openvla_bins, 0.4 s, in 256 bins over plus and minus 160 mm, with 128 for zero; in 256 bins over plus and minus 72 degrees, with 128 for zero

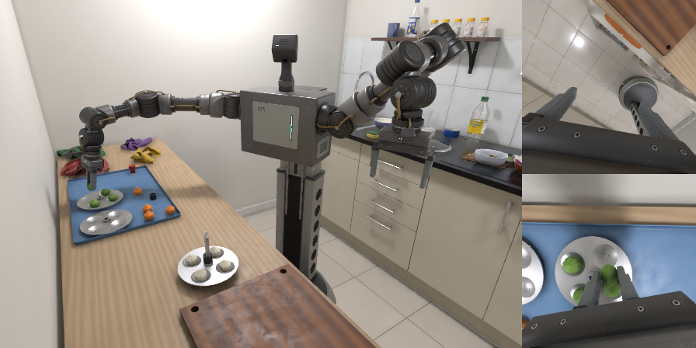R -721 47 1340, -14 96 25, -72 -27 64, 30. L 346 8 799, 0 92 39, -82 -22 52, 110. Base. Camera 643, 0 -92 -39

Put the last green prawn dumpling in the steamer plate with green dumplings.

118 135 114 128 128 128 65 128 128 128 128 128 128 255 128 128 128
